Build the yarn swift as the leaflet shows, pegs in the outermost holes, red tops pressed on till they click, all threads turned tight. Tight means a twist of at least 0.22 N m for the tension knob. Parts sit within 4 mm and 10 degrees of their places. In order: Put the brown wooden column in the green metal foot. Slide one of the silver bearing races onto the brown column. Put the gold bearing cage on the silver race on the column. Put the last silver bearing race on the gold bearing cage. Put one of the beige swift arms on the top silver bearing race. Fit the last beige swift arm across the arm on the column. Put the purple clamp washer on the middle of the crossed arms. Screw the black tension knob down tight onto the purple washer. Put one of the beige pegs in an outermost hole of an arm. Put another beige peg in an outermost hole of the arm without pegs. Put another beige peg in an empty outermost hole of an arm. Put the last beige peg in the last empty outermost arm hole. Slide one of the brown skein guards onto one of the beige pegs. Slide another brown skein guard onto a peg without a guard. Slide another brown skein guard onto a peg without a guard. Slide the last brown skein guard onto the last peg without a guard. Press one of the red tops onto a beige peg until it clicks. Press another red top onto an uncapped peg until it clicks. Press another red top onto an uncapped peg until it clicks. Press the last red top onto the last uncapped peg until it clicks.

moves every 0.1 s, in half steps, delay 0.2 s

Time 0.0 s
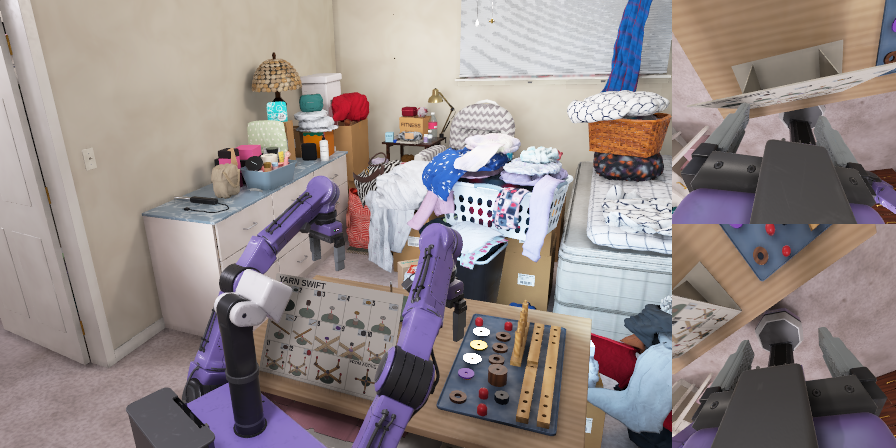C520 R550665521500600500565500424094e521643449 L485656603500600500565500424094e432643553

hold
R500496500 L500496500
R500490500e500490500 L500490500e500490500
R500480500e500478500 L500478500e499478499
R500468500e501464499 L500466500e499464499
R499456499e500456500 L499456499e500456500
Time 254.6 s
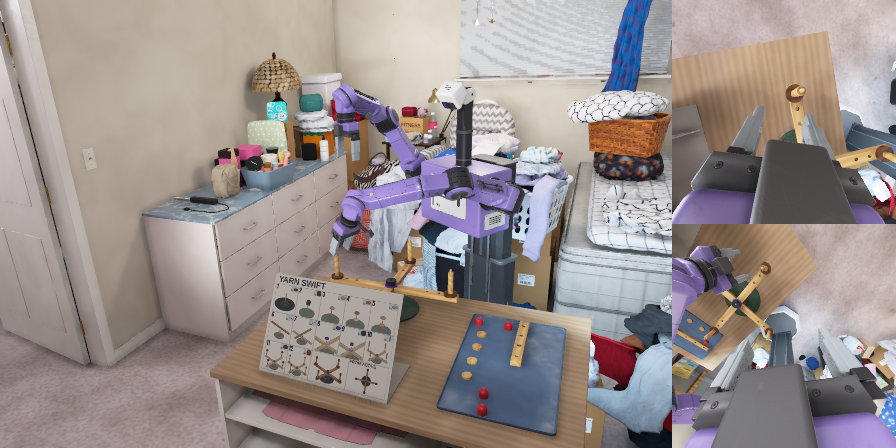C520 R505608729500600500449500586094e546586795 L494682684470591528570500572056e594617662

L559510391491460486500
L563510398491460486500
L569510406492460485496
L574510413494460483500
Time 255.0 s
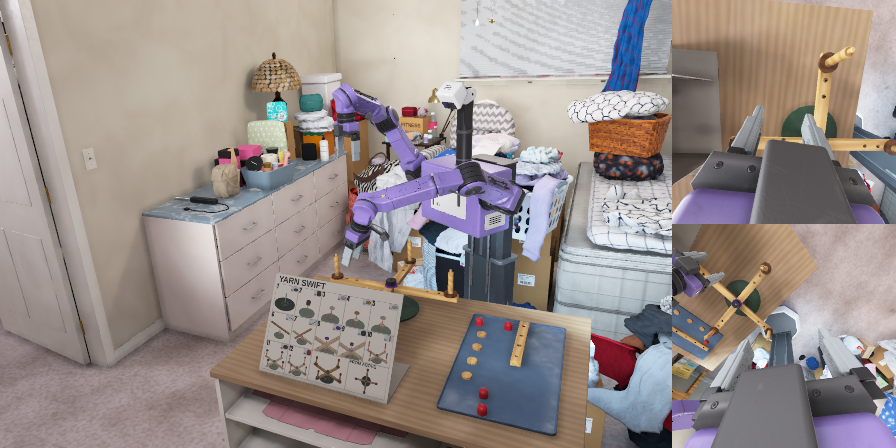C520 R505608729500600500448500586094e546586795 L504684662473595516549500587056e602612657

L577512422494460483497
L579516429495460482500e538480488
L584520438496460483497
L587526447498460482500
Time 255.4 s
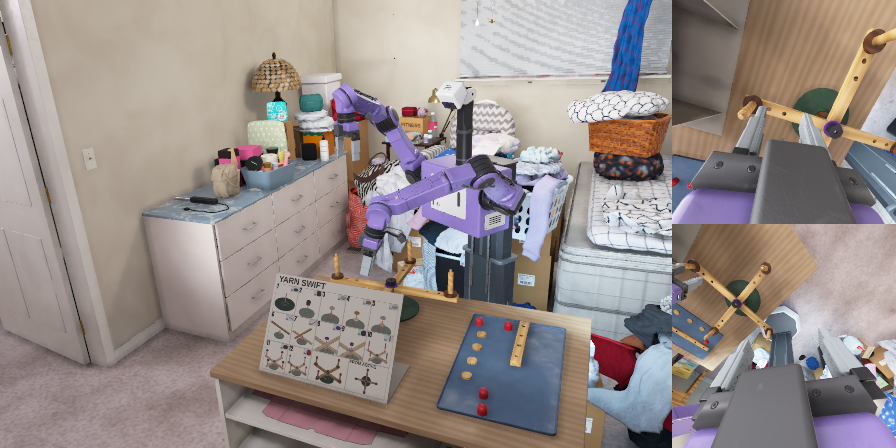C520 R505608729500600500448500586094e546586795 L518686646479598505525500597049e609607655

L593530455499460483497
L596532463499460483500
L599530472501460482500
L601530479502460483500
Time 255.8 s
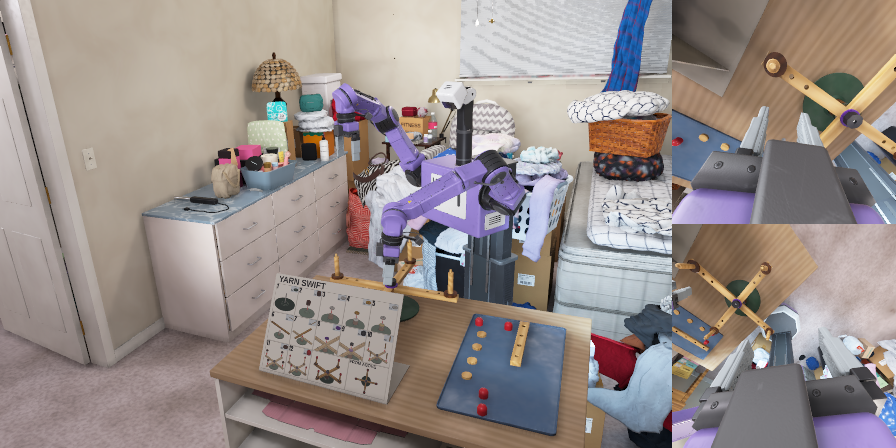C520 R505608729500600500448500586094e546586795 L537692635491600500495500600043e617603653

L607532487503460481500e541484497
L610532495505460483500e545484498
L613532503506462484500
L617530512506462484500
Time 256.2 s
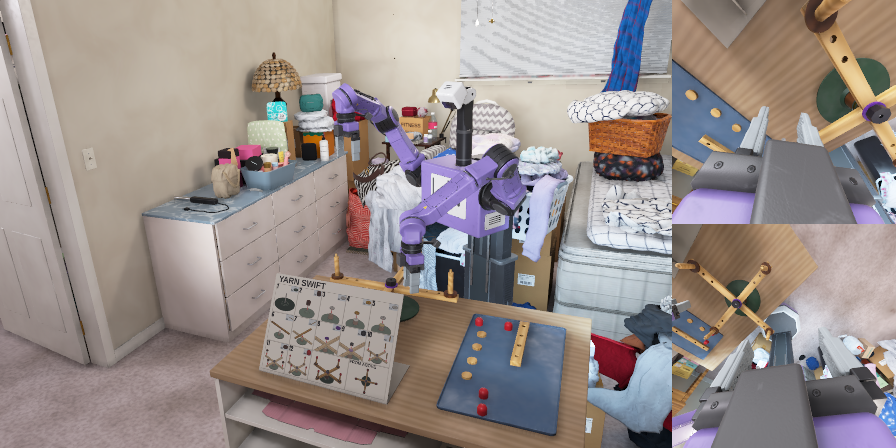C520 R505608729500600500449500586094e546586795 L554697632500600500472500596043e624600653

L618532519506460484500
L620532526508460485500
L617536532509462487500e547486505
L613546536509466487500e541492500
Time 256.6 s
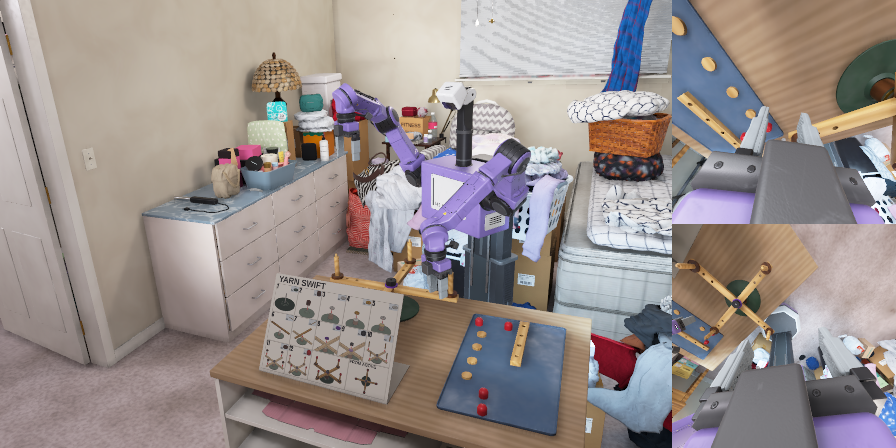C520 R505608729500600500449500586094e546586795 L576703634509599505448500586043e633595655

L604562538508470488500
L592578536508474491500
L576582532507478493500
L561576528505482494500
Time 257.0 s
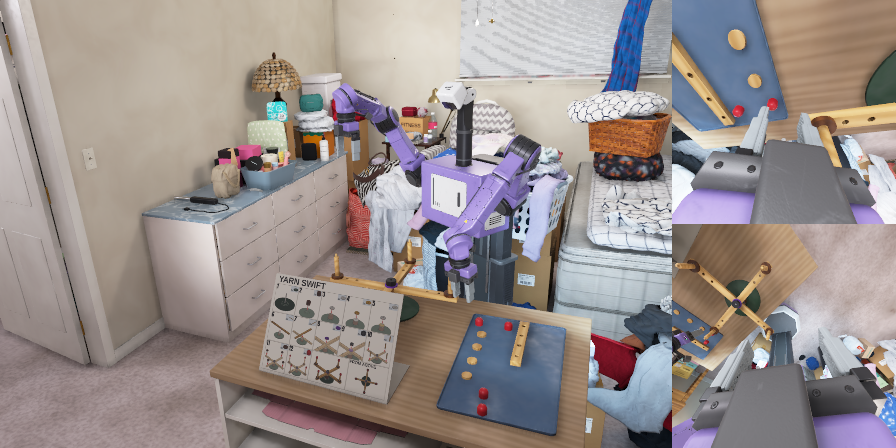C520 R505608729500600500448500586094e546586795 L597713640514598513431500572043e639595654

L542556519504488496500
L520530510
hold
hold
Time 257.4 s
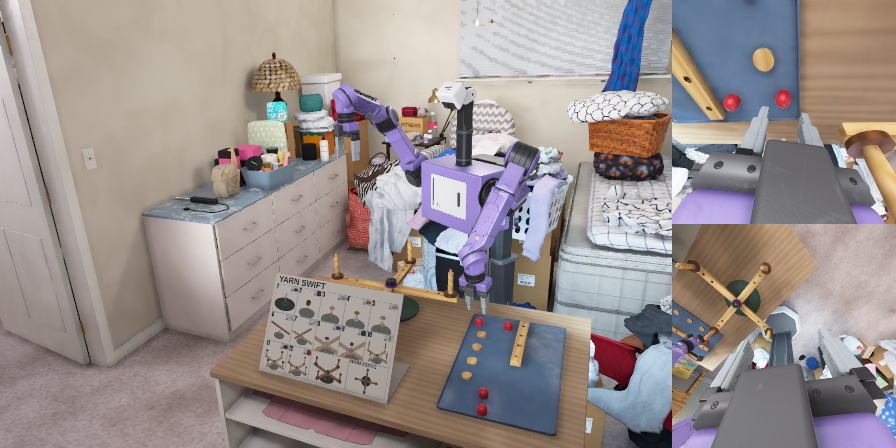C520 R505608729500600500448500586094e546586795 L607726645516597519423500564043e636599650

hold
hold
L498514496
L498528496
L497544497
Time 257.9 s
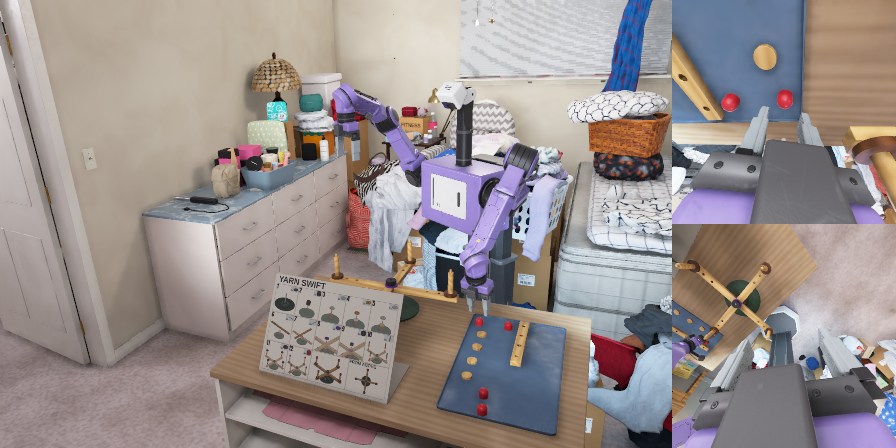C520 R505608729500600500449500586094e546586795 L608727645516597519424500564043e636600650

L499548499e479536475
L500538500
L500520500
hold
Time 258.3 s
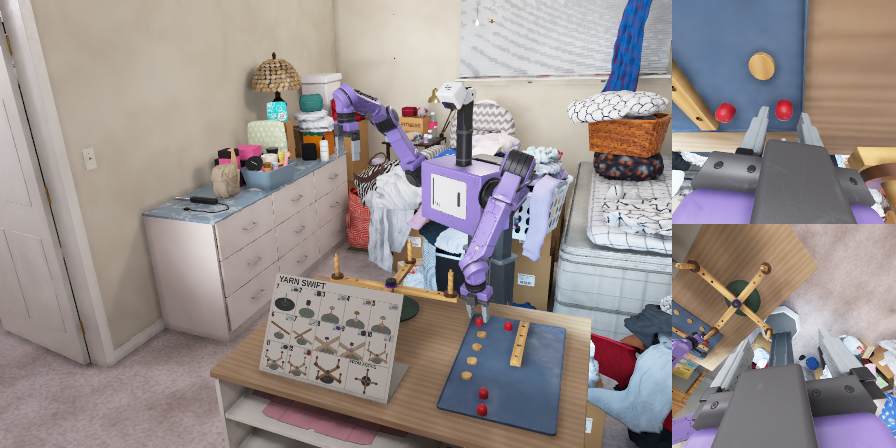C520 R505608729500600500449500586094e546586795 L607735645516597519424500564043e632606646

hold
hold
L500498500500500500470
hold
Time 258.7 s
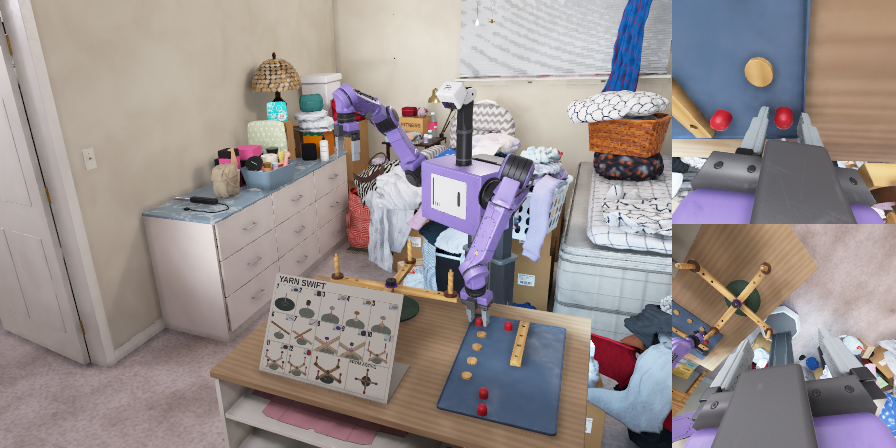C520 R505608729500600500448500586094e546586795 L607736645516597519424500564043e631606645

hold
hold
hold
hold
L488478495500506500500
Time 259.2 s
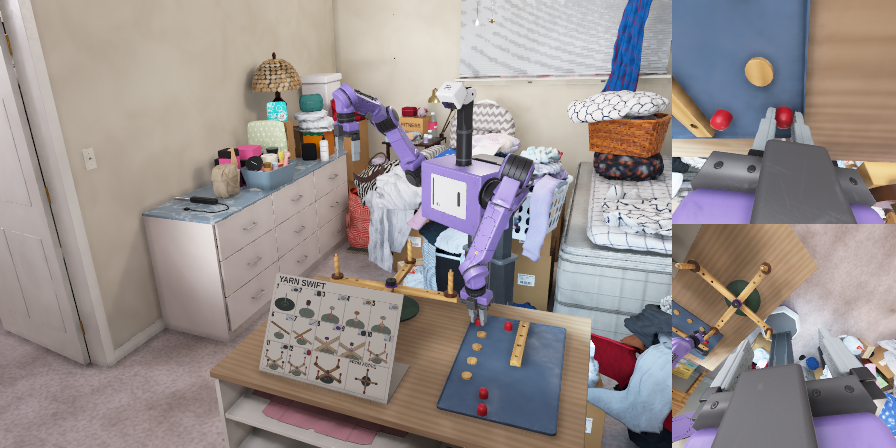C520 R505608729500600500449500586094e546586795 L607736645516597519424500564025e631606645

L474452487500514500500
L460420482500524500500
L451402482500532500500
L448390485500536500500e526458534
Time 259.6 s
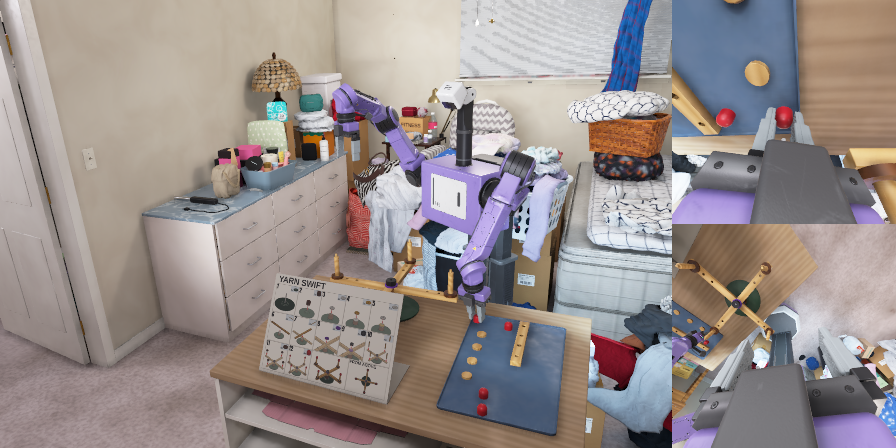C520 R505608729500600500448500586094e546586795 L603728643517597517429500570025e633602648

L447386492501538499500e526462534
L450382501501538499500e523464534
L454382506501538499500e520464537
L457382517500538500500e517466537
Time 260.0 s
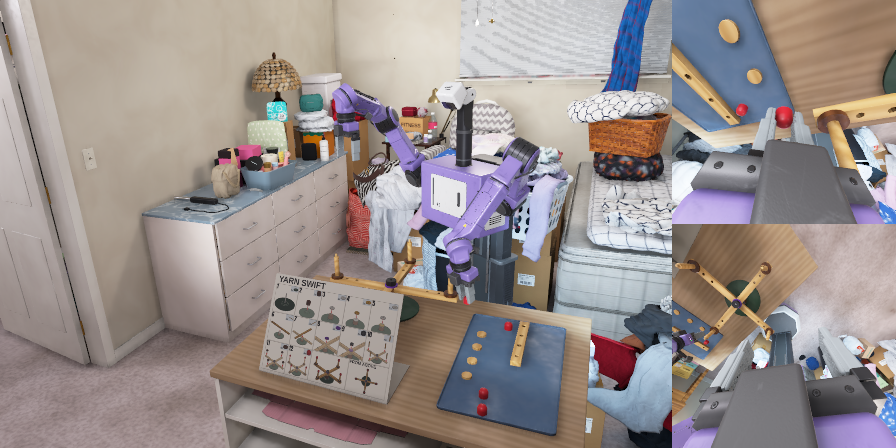C520 R505608729500600500449500586094e546586795 L594707641521597513448500585025e638595655

L459388527500540500500e514468538
L461408540500542500500e506474532
L462436547501542499500e495484526
L468478552501538499500e485494513
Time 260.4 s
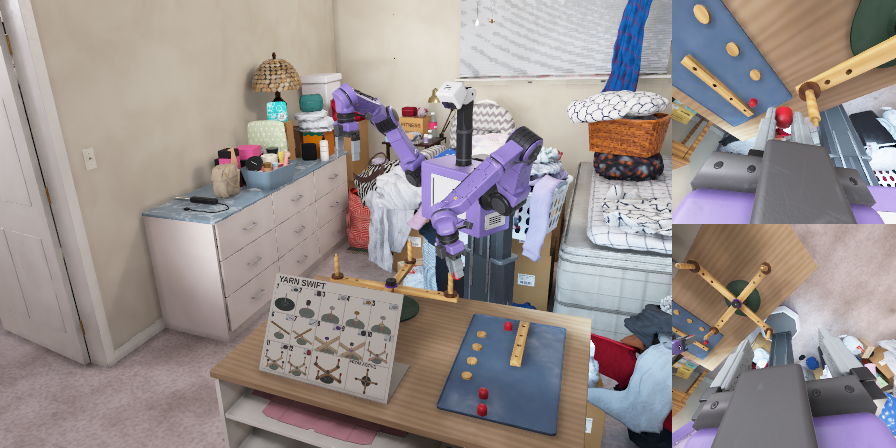C520 R505608729500600500448500586094e546586795 L586686645523597507471500596025e641588662

L475512548501532499500
L486520533500520500500
L494512513
hold
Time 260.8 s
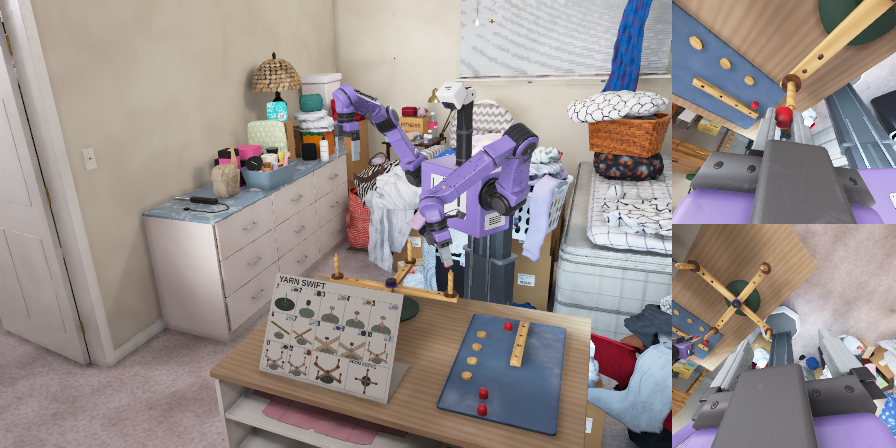C520 R505608729500600500449500586094e546586795 L581685654525597502492500600025e638587664

hold
hold
L513504506
L523508513
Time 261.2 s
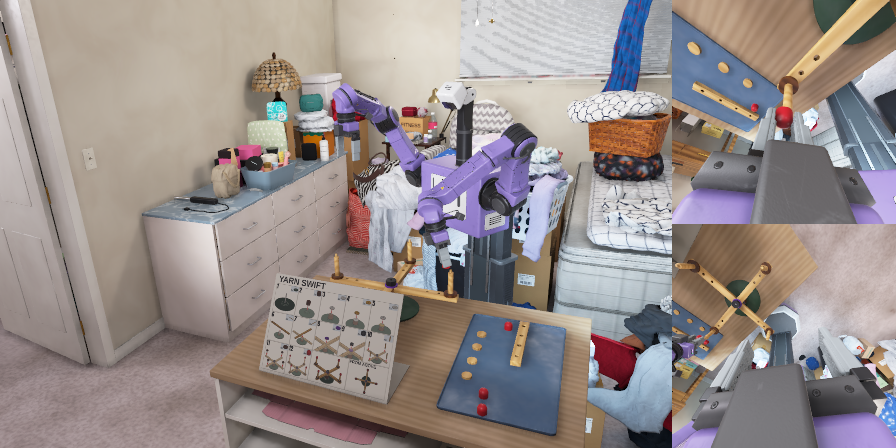C520 R505608729500600500448500586094e546586795 L581686654525597502493500600025e638588664

L525508512
L519506509
L510506504
L503508503
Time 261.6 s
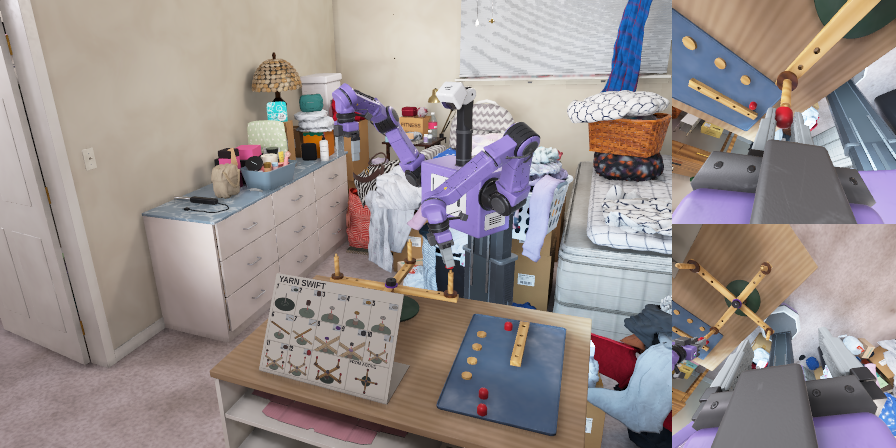C520 R505608729500600500449500586094e546586795 L585687656525597501493500600025e640587664

L500510500
L500510500
L500510500
L500512500
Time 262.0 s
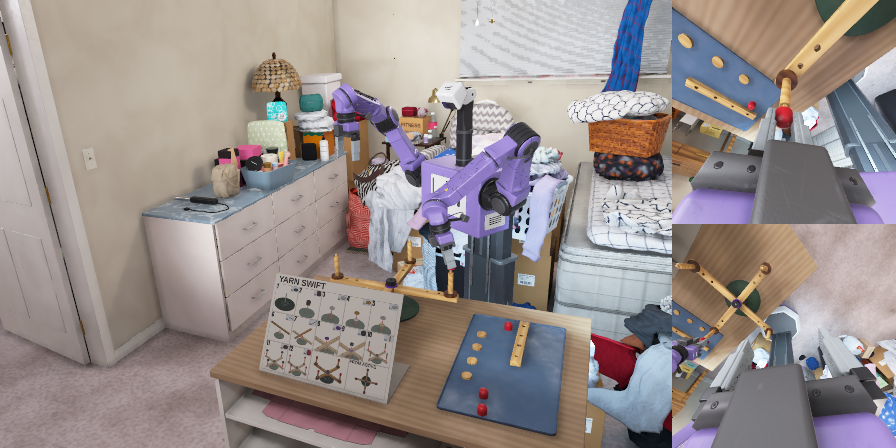C520 R505608729500600500449500586094e546586795 L585689656525597502493500600025e640587664

hold
hold
hold
hold
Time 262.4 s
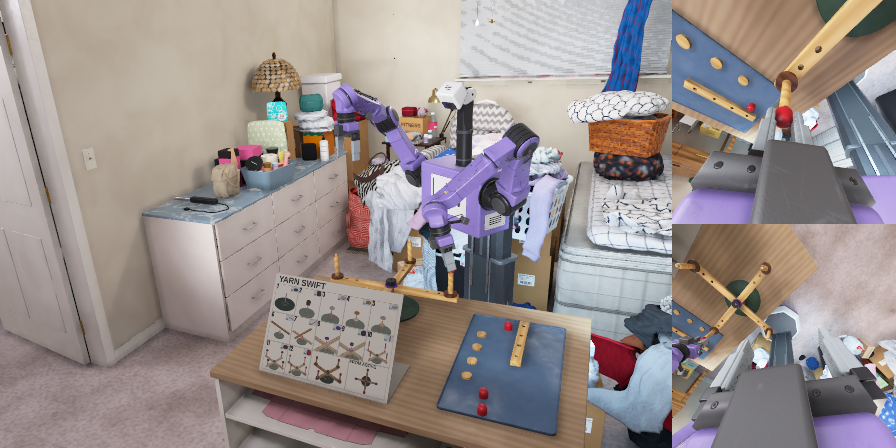C520 R505608729500600500449500586094e546586795 L585690656525597502493500600025e639588663

L500506500
L500512500
L500516500
L500516500
L500514500
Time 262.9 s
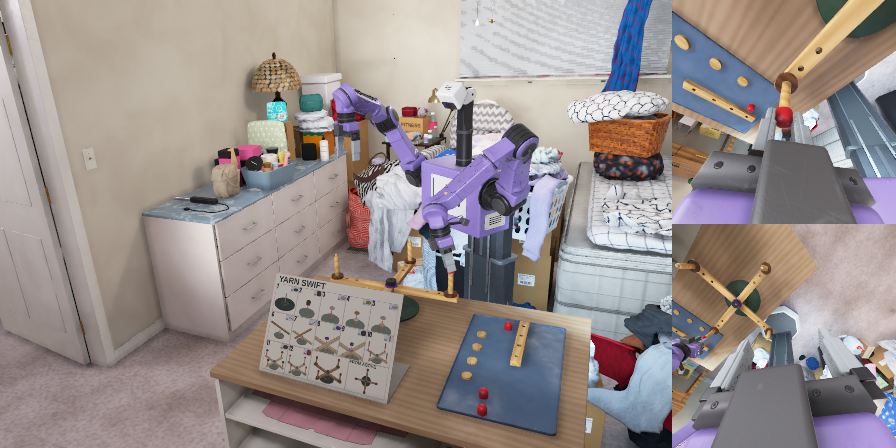C520 R505608729500600500449500586094e546586795 L585692656525597502493500600025e638588663

L500516500
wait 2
L501506499
L501500499501500501510e510504492
L501498499
